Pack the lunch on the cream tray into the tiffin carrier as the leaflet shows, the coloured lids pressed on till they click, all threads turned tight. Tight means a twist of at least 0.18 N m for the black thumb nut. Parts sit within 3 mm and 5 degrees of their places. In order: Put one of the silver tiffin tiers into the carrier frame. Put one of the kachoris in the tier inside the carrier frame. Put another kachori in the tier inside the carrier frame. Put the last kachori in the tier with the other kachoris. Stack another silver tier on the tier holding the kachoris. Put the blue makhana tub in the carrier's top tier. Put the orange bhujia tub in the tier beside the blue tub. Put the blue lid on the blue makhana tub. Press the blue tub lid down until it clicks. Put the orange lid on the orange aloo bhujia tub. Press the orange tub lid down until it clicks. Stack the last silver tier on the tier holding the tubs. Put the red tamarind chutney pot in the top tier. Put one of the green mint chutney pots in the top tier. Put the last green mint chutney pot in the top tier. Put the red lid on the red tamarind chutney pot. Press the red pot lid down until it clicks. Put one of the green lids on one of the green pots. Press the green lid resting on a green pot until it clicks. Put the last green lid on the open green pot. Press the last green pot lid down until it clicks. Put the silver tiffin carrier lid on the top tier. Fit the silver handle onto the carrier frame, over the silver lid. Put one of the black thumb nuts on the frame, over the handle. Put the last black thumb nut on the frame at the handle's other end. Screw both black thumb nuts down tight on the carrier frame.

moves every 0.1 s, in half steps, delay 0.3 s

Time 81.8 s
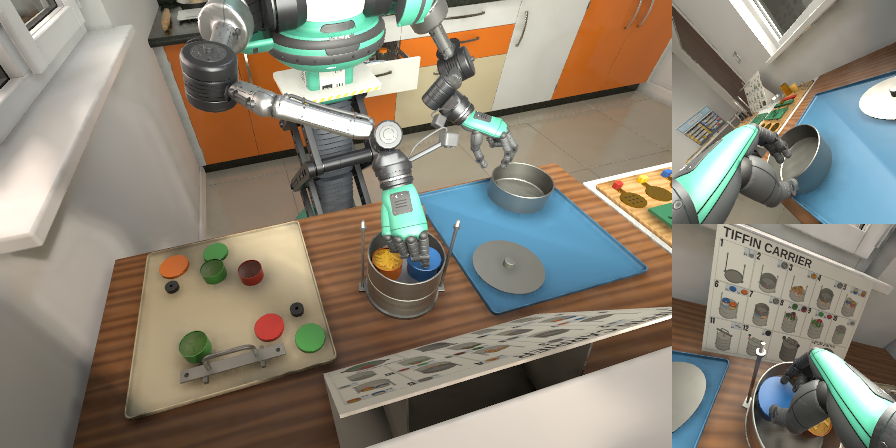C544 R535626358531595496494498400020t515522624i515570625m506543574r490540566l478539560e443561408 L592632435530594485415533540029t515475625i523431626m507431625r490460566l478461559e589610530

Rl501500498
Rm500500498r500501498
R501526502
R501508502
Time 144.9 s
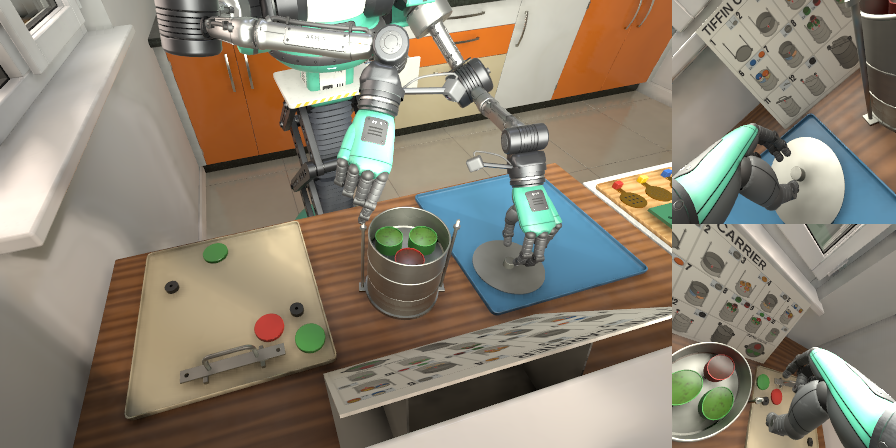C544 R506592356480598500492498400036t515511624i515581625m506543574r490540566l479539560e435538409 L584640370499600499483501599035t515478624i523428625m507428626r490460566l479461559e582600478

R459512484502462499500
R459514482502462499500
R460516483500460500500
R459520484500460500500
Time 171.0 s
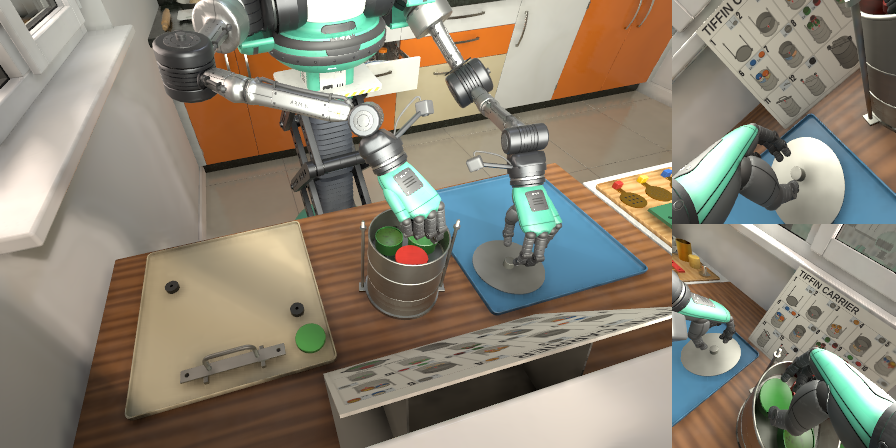C544 R534614362518598509552498414023t515520624i515572626m507543574r490540566l479539560e434556408 L584640370499600499483501599035t515478624i523428625m507428626r490460566l479461559e582600478

R500502500t500499500i500499499m500501500r500500499l501500500
R500510500t500501500i500499500m500500499r500500499l500500499
R500516500m500500499r500500499
R498522501m500500498
R501528502502500499500l500500499
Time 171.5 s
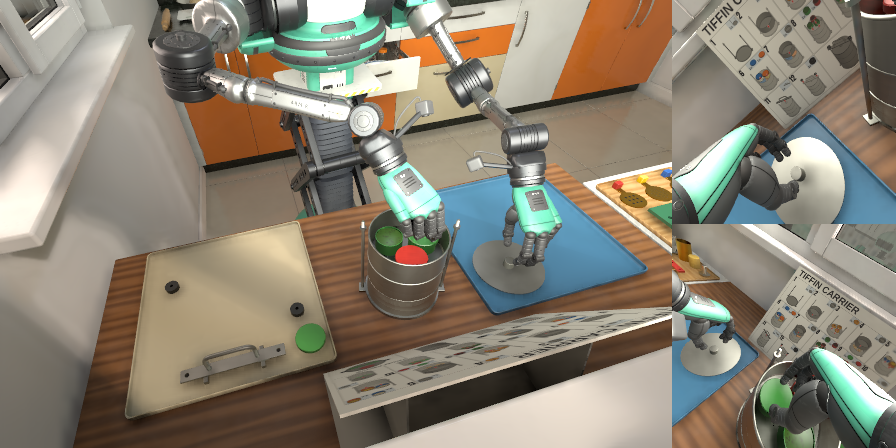C544 R534615362518598509552498414020t515522624i516568625m506544574r490540565l479539559e434556408 L584640370499600499483501599035t515478624i523428625m507428626r490460566l479461559e582600478

R500534500502500499500r500500499
R500536500
hold
hold
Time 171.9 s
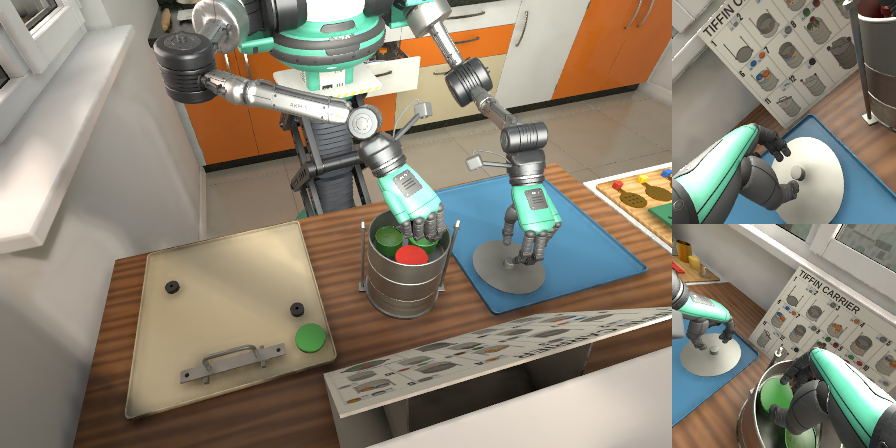C544 R535615362520598508552497415019t515522624i515568625m506544572r490540564l478539558e434557408 L584640370499600499483501599035t515478624i523428625m507428626r490460566l479461559e582600478

R500516503
R498494501500500503500
R498458491498498504500e499474498
R491426476495496507500e502460499
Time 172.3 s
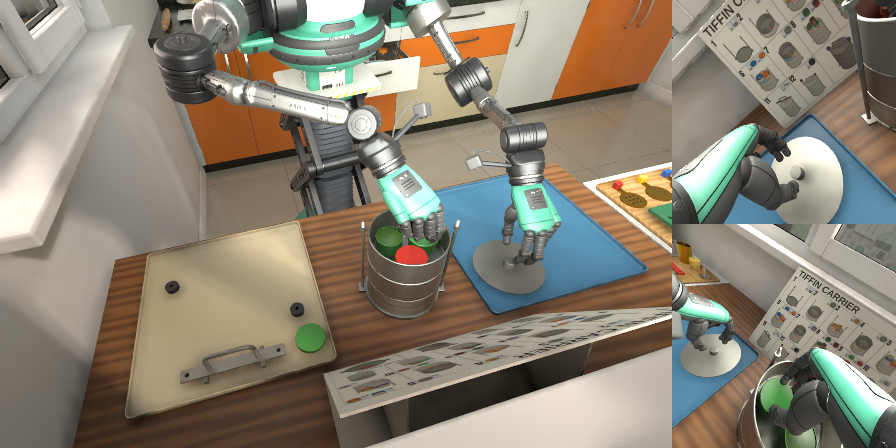C544 R534615362519598509552497415019t515523624i515569625m506544572r490540564l478539558e434557408 L584640370499600499483501599035t515478624i523428625m507428626r490460566l479461559e582600478

R475434451492492512500i499502500m500500502r500500502l501500502
R459466425490490516500
R446498412488488517500
R441516412487488516500m500500501
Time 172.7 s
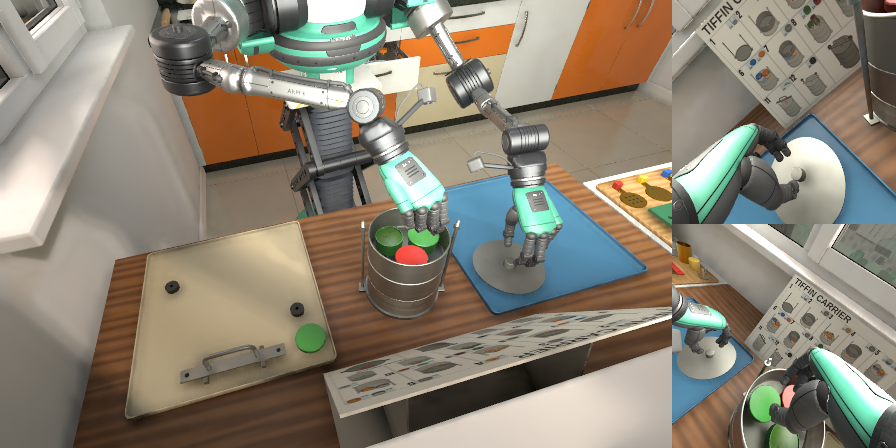C544 R532605356513599506555498416018t515523624i515569625m506544572r490540564l478539558e434551408 L584640370499600499483501598035t515478624i523428625m507428626r490460566l479461559e582600478

R433530421487490516500
R427538433487490516500e493512501
R421548448487490516500e481514502
R419556461486490514500e470518504
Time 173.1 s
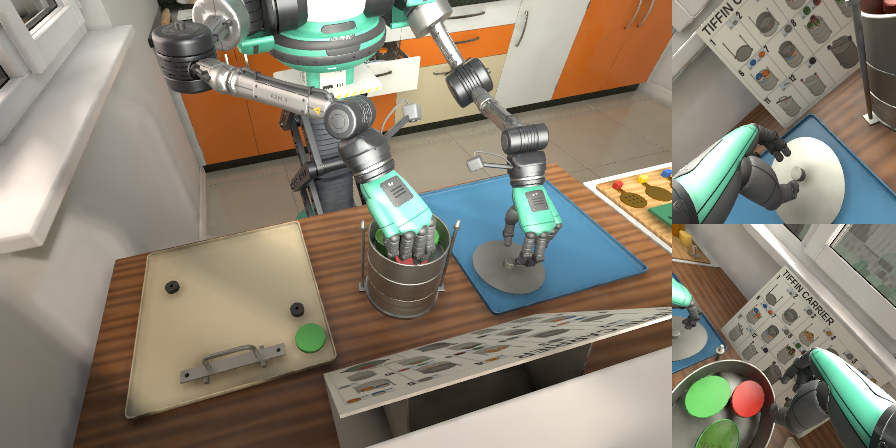C544 R519607338501600498562498421019t515523624i515571625m506544574r490540566l479539560e435553408 L584641369499600499483501599035t515478624i523428625m507428626r490460566l479461559e582600478

R417564475486490514500e459522507
R417568487487490513500e453520512
R420572500487490513500
R428568510489490512500
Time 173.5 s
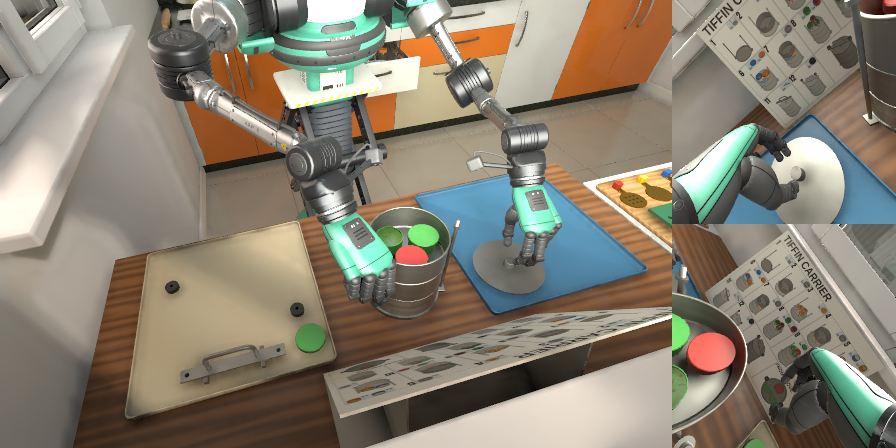C544 R502618328491599488567498426019t515523624i515571625m506544574r490540566l479539560e429556409 L584640370499600499483501599035t515478624i523428625m507428626r490460566l479461559e582600478

R439564514490492510500
R452552514492494506500
R467540514494496505500
R479526509
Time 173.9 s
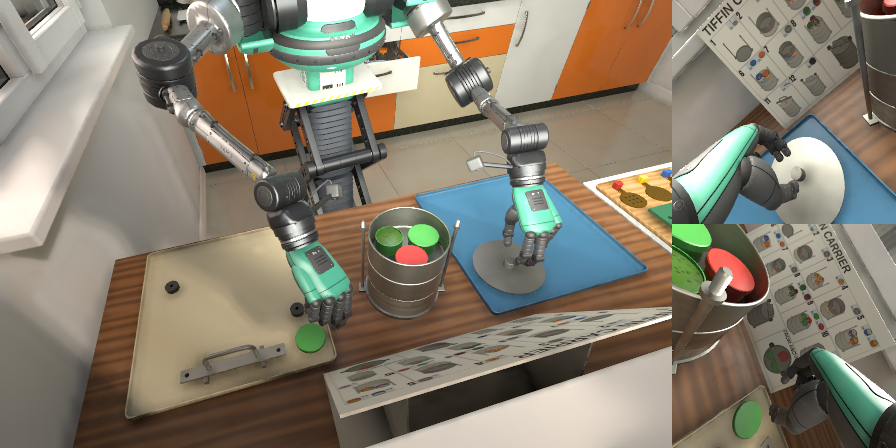C544 R486633329483596479573498431019t515523624i515571625m506544574r490540566l479539560e420561412 L584640370499600499483501599035t515478624i523428625m507428626r490460566l479461559e582600478

R491512505
R498504501500500500500
hold
hold
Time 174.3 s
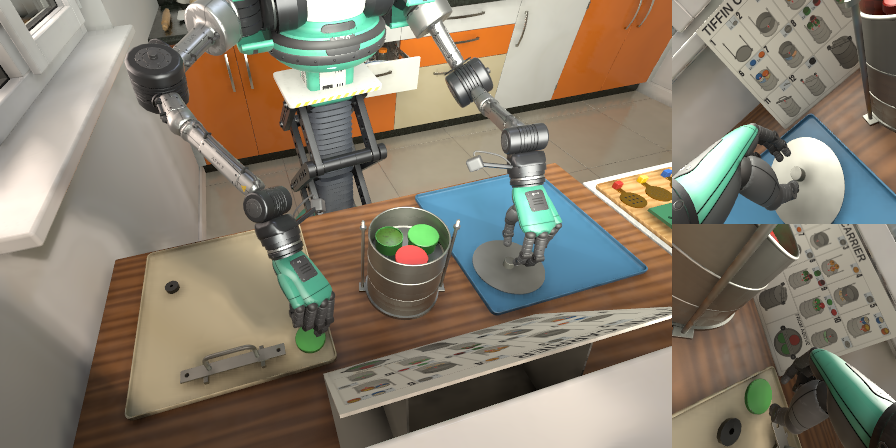C544 R481639331482595476574498433019t515523624i515571625m506544574r490540566l479539560e416563413 L584640370499600499483501599035t515478624i523428625m507428626r490460566l479461559e582600478

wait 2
R500504500t499494500i500507500
R500512500t499488500i500512500
R500516500t500484500i500516500
R500514500
R500514500
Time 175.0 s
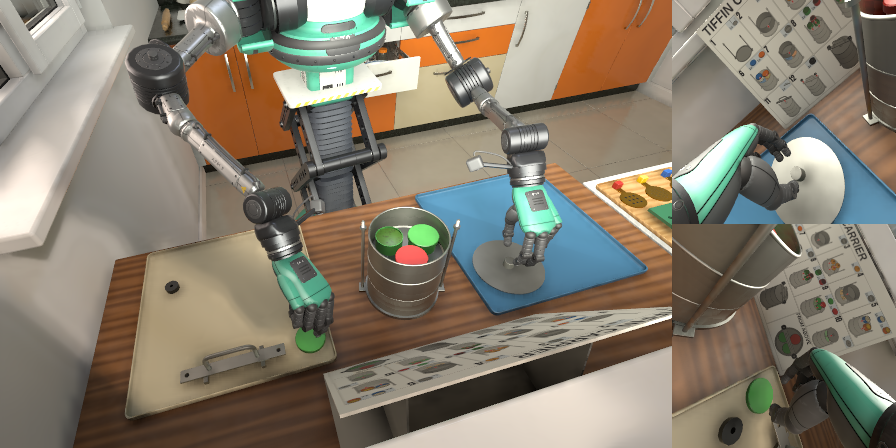C544 R481640331482595476574498433023t515520624i515574625m506544574r490540566l479539560e417563413 L584640370499600499483501599035t515478624i523428625m507428626r490460566l479461559e582600478

R500514500
R500514500
R500514500
R500516500
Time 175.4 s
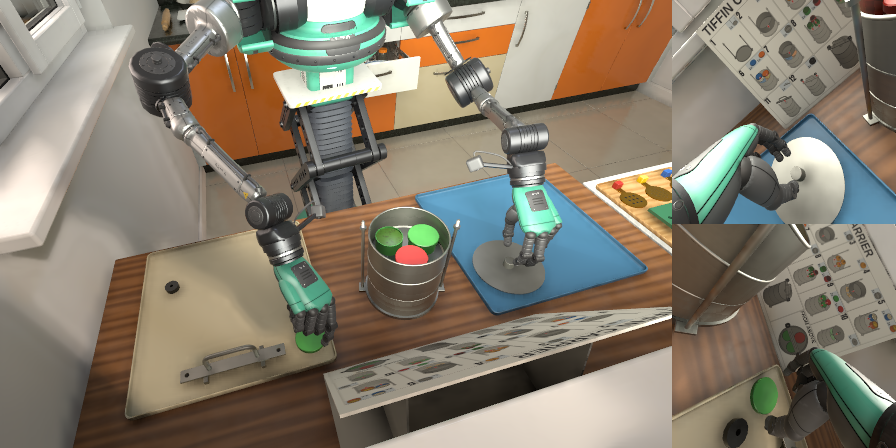C544 R481643331481595476574498433044t515507624i515587625m506544574r490540566l479539560e418565413 L584640370499600499483501599035t515478624i523428625m507428626r490460566l479461559e582600478

R500518500
R500522500
R500522500e510504497
hold
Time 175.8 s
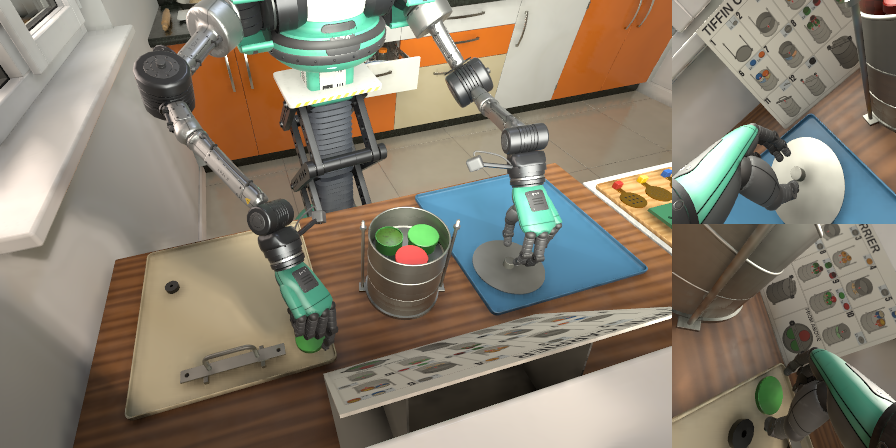C544 R481647330481595476574498433044t515506624i515587625m506544574r490540566l479539560e419567413 L584640370499600499483501599035t515478624i523428625m507428626r490460566l479461559e582600478

R500504500
hold
Rt500500501
Rt500505500i500497500
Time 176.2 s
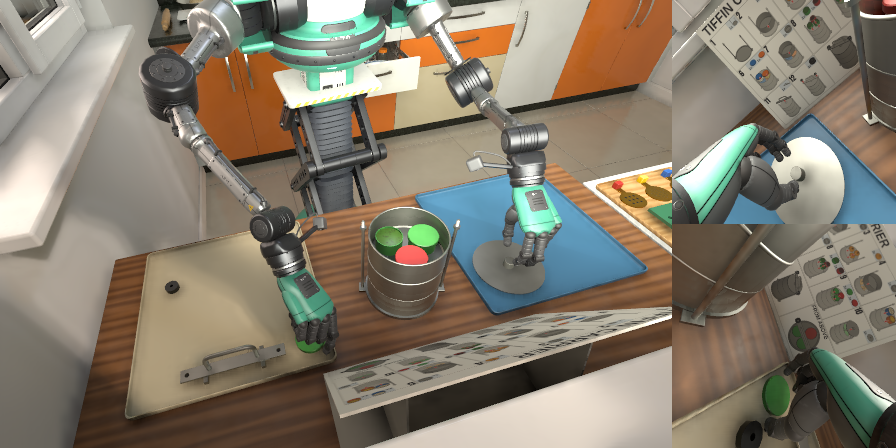C544 R481650330481595476574498433045t515506624i515587625m506544574r490540566l479539560e420567413 L584640370499600499483501599035t515478624i523428625m507428626r490460566l479461559e582600478

R497500500t500507500i500494500
R497500500t501505500
Rt501505500i500494500
R500498500t501505500i500495500
Ri500495500
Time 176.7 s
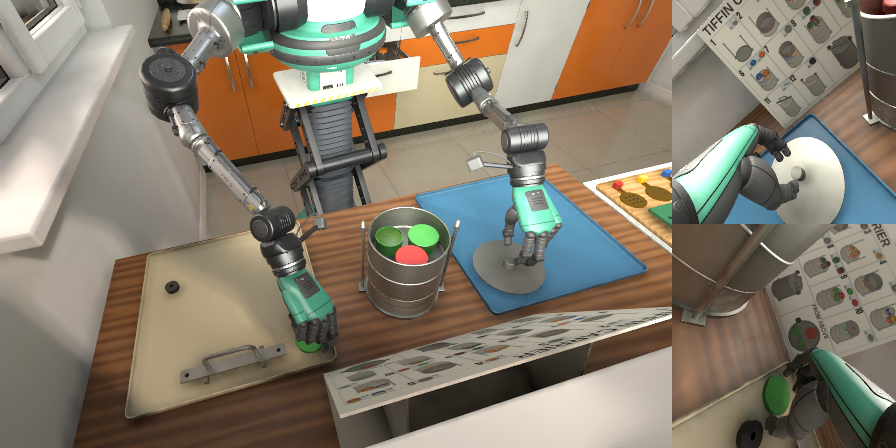C544 R481650330481595476574498433038t514510624i515583625m506544574r490540566l479539560e420567413 L584640370499600499483501599035t515478624i523428625m507428626r490460566l479461559e582600478

Rt501500500i500499500
Ri500498500m500500499r500500499l500500499
Rm500500498
Rt500503500i501497500r500500498l500500498
Rt499503500
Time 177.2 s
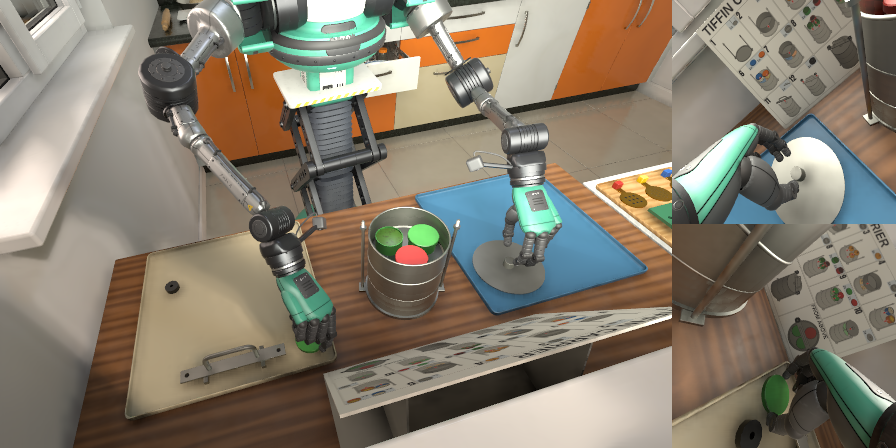C544 R481650330481595476574498433036t515510624i515580625m506544574r490540565l479539559e420567413 L584640370499600499483501599035t515478624i523428625m507428626r490460566l479461559e582600478

Rm500500499
hold
Rt500503500
hold
hold
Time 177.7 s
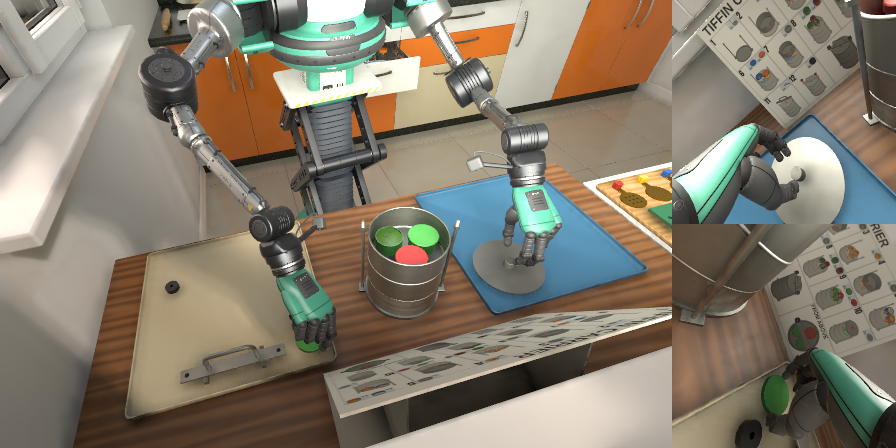C544 R481650330481595476574498433035t514511624i515579625m506544572r490540564l479539558e420567413 L584640370499600499483501599035t515478624i523428625m507428626r490460566l479461559e582600478

R501496502
R501482502500502500500
R501462502500506500500
R505438503500514500500
R513420510500524500500
R524408517501532502500
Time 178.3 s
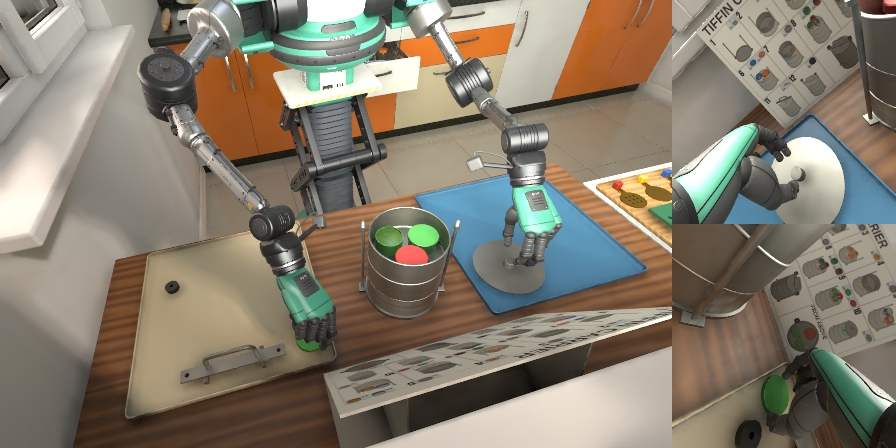C544 R481647330481595477573498432035t514511624i515579625m506544571r490540564l479539558e419566413 L584640370499600499483501599035t515478624i523428625m507428626r490460566l479461559e582600478

R532402523501536502500e506460492
R538404528500536500500e517460489
R538408531501538502500e527464488
R541414531501538502500e538468487
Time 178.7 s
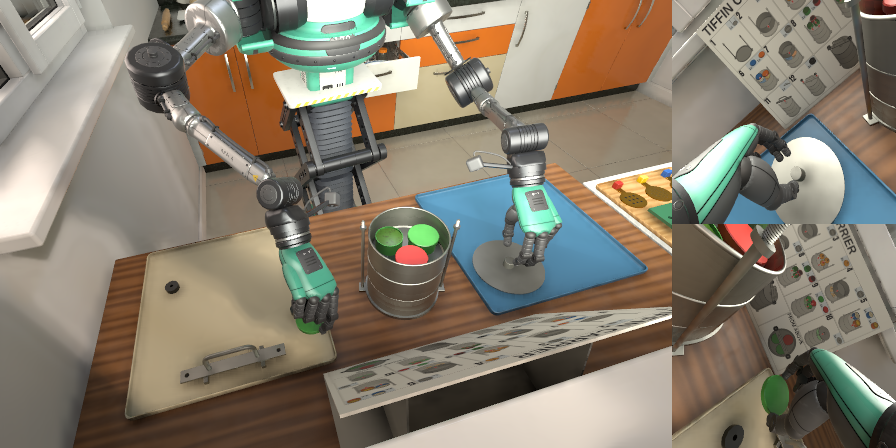C544 R484630333477595481559498420035t514511624i515579625m506544571r490540564l479539558e417559412 L584640370499600499483501599035t515478624i523428625m507428626r490460566l479461559e582600478

R543420534501536502500e545468486
R543428534501536502500t502502500
R546434535501538502500
R546444535501538502500
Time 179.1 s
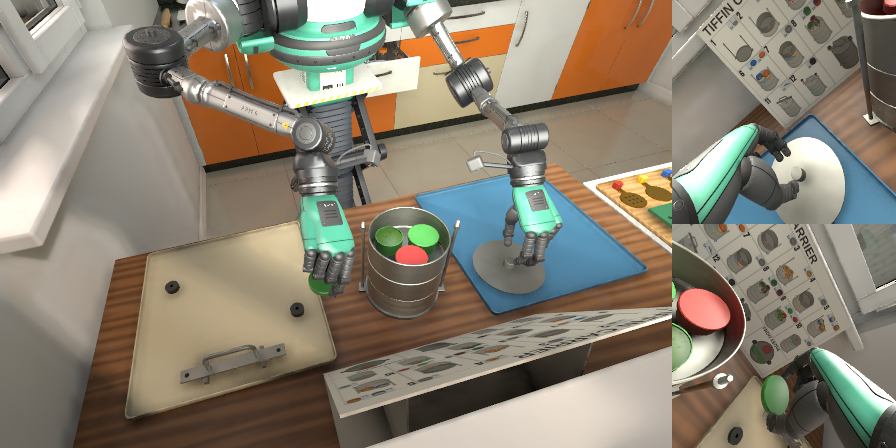C544 R492612340473596487536498407035t514511624i515579625m506544571r490540564l479539558e424552410 L584640370499600499483501599035t515478624i523428625m507428626r490460566l479461559e582600478

R545452536500536500500
R543464534500536500500
R543472534501538502500
R543486534501538502500t499502500
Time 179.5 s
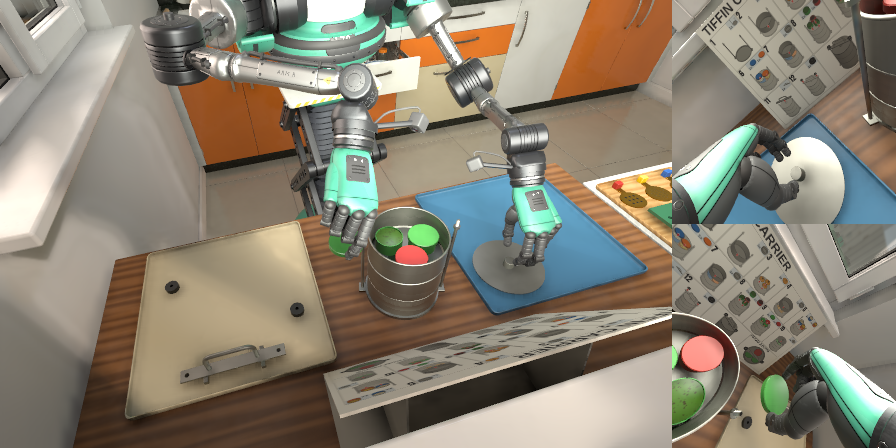C544 R502599347471596496509498400035t516511624i515579625m506544571r490540564l479539558e436547408 L584640370499600499483501599035t515478624i523428625m507428626r490460566l479461559e582600478

R542500533500536500500e571496504
R539520532500534500500
R536534528500534500500
R529546526501528502500
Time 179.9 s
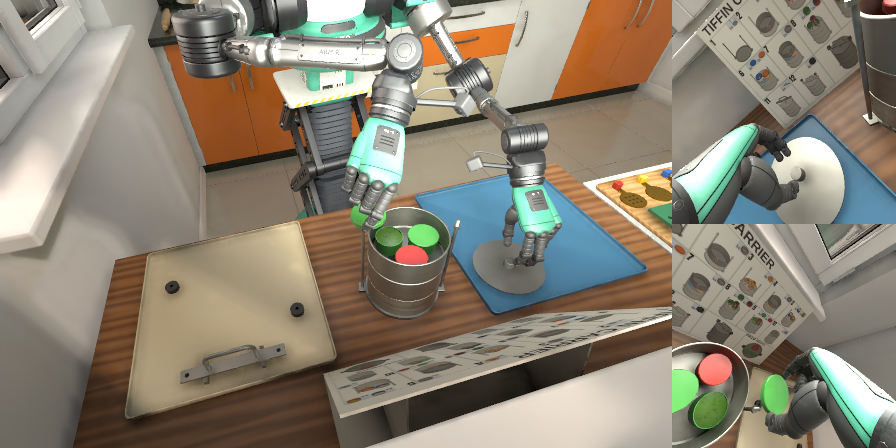C544 R511594355471596504482499402035t516511624i515579625m506544571r490540564l479539558e451546408 L584640370499600499483501599035t515478624i523428625m507428626r490460566l479461559e582600478

R522548518500522500500
R514540511500516500500
R509530508500510500500
R504514505
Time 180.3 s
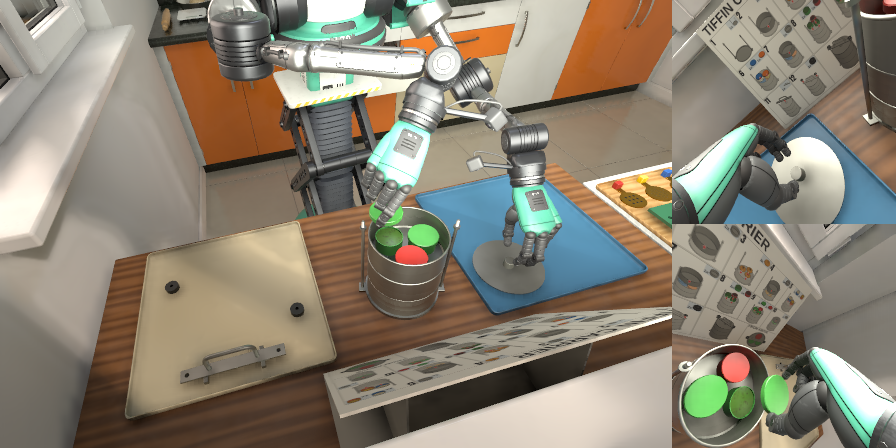C544 R518602361472595511460499408035t515511624i515579625m506544571r490540564l479539558e463551410 L584640370499600499483501599035t515478624i523428625m507428626r490460566l479461559e582600478

R500504503500502500500
hold
hold
R499514498500498500500 L500518500
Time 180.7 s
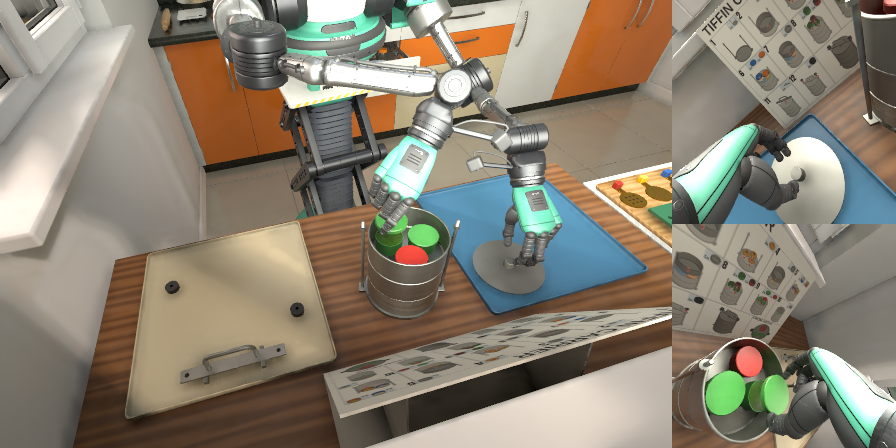C544 R520607363473595512454499411035t515511624i515579625m506544571r490540564l479539558e465553411 L584640370499600499483501599035t515478624i523428625m507428626r490460566l479461559e582600478

R497528497499496498500 L501536502501498502500
R496536498 L501542502
R499532498 L500532500
R501528502 L500518500
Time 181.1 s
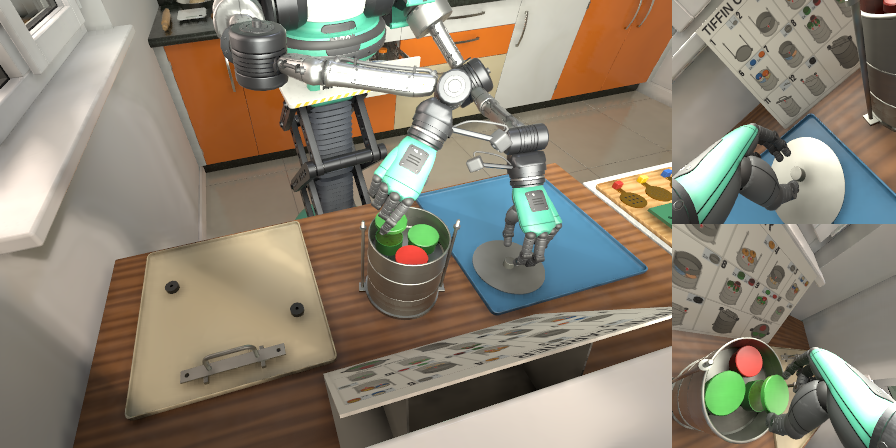C544 R519609362473595513454499411035t515511624i515579625m506544571r490540564l479539558e465555411 L584643370499600499483501598035t515478624i523428625m507428626r490460566l479461559e581601478

R501520502
hold
hold
hold
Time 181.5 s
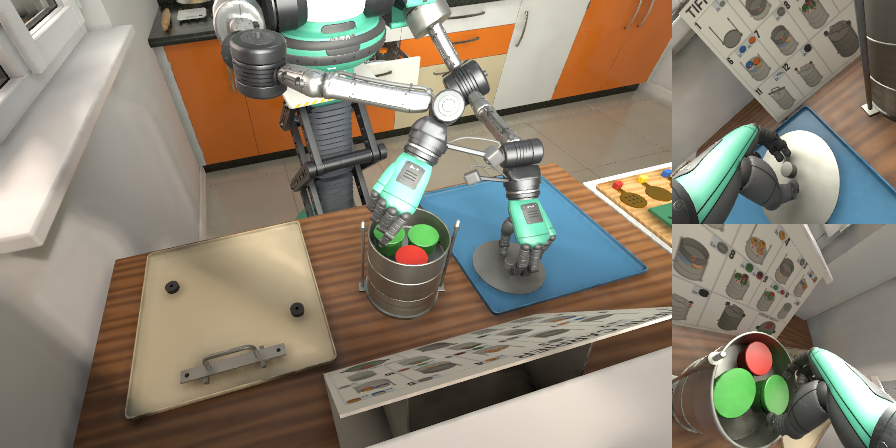C544 R519615362473596512455499411035t515511624i515579625m506544571r490540564l479539558e465558411 L584649370498600500482500598035t515478624i523428625m507428626r490460566l479461559e580601478

R500500500t500501500i500499500
Rt500501500i500501500
Rt500499500
Rt500498500i500502500
Rt500497500i500502500
hold
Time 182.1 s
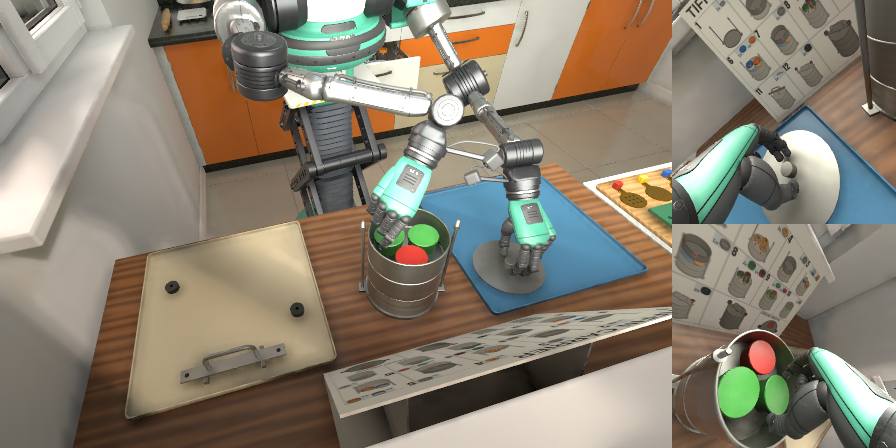C544 R519616362473596512455499411036t515511624i515580625m506544571r490540564l479539558e465558411 L584649370498600500482500598035t515478624i523428625m507428626r490460566l479461559e580601478

Rt501500500i500503500m500500501r500500501l500500501
Rm500500502r500500502
R500496500t500501500l500500502
R500488500t500501500m500500502
R500486500e499486498
R498492501
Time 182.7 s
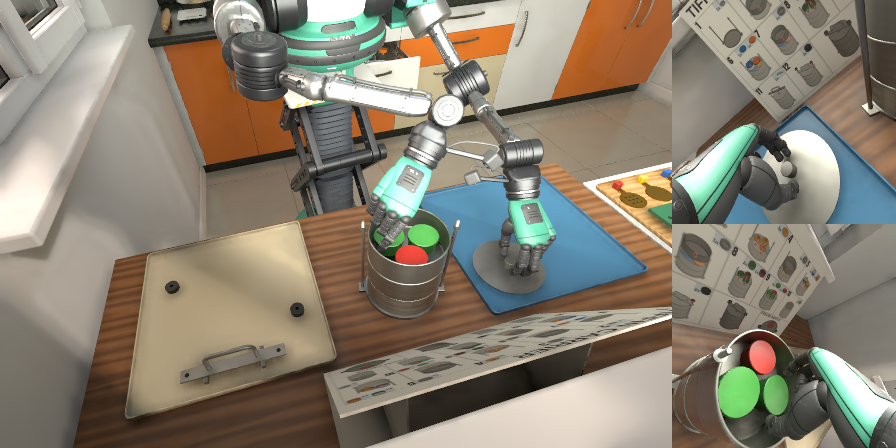C544 R519616362473596512455498411040t515509624i515584625m506544573r490540565l479539558e465558411 L584649370498600500482500598035t515478624i523428625m507428626r490460566l479461559e580601478

hold
hold
hold
Rt500505500i500495500
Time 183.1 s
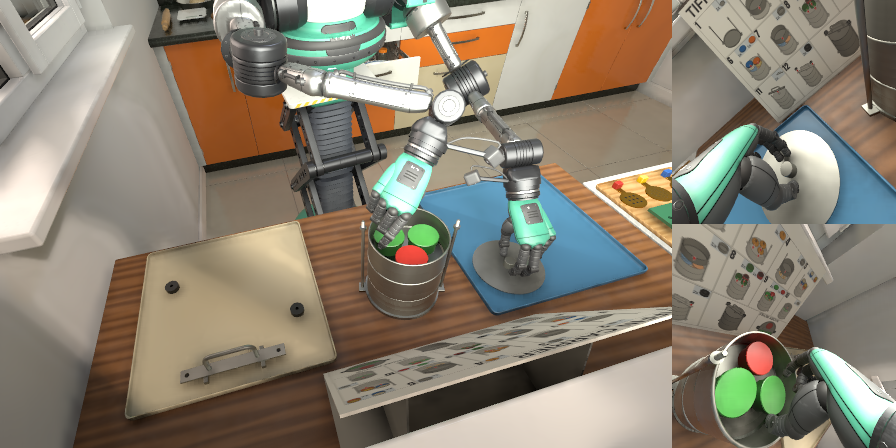C544 R519615362473596512455498411039t515510624i515584625m506544574r490540566l479539560e465556411 L584649370498600500482500598035t515478624i523428625m507428626r490460566l479461559e581601478

Rt500511500i500489500
Rt500512500i500488500
Rt500502500i500497500
Rt500501500i500498500m500500499r500500499l500500499
Ri500498500m500500501r500500501l501500500
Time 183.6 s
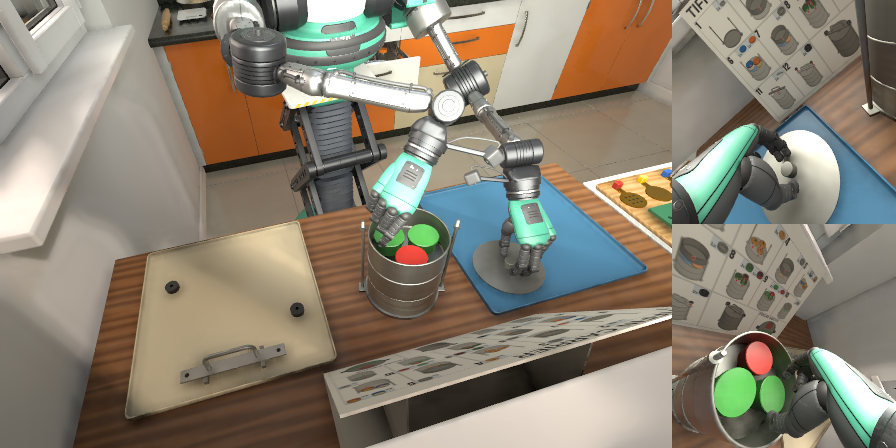C544 R519614362473596512455498411026t515518624i515575626m506544574r490540566l479539560e465556411 L584648370498600500482500598035t515478624i523428625m507428626r490460566l479461559e581601478

Rt500503500i500496500m500500501
Rt500504500m500500501r500500501l500500501
Rt500502500i500498500m500500499r500500499l500500499
Rt500502500i500497500m500500498r500500498
R500502500i500499500m500500499r499500500l501500500
